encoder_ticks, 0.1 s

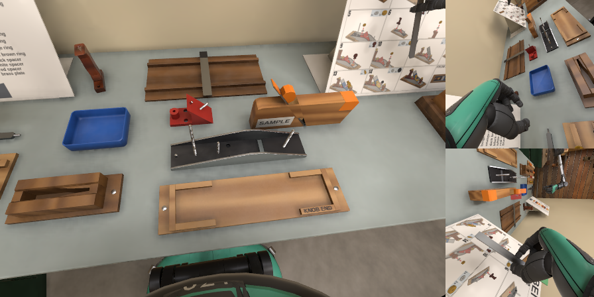R joints 61 70 -18 64 118 -94 -128, 558 -488 995, 71 18 -68, -26 97 -1, 3, tips 17 34 125, 16 60 125, 7 44 67, -10 41 61, -21 40 55. L joints 62 81 -31 90 117 -90 -59, 472 405 970, 1 0 -100, -34 94 0, 14, tips 15 -27 125, 15 -67 126, 6 -44 74, -10 -40 66, -21 -39 59. Torso joints 172. Base. Camera 167 -11 1196, 48 -9 -87, -14 -99 3
2741,2845,1841,2779,3396,984,589,3,17,34,125,16,60,125,7,44,67,-10,41,61,-21,40,55,2757,2970,1691,3076,3378,1021,1373,14,15,-27,125,15,-67,126,6,-44,74,-10,-40,66,-21,-39,59,172,0,0,2048

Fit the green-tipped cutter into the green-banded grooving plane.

2741,2846,1841,2780,3395,985,591,0,17,40,123,16,55,124,7,44,67,-10,41,60,-21,40,55,2757,2971,1691,3076,3378,1022,1373,14,15,-27,125,15,-67,126,6,-44,74,-10,-40,66,-21,-39,59,172,0,0,2048
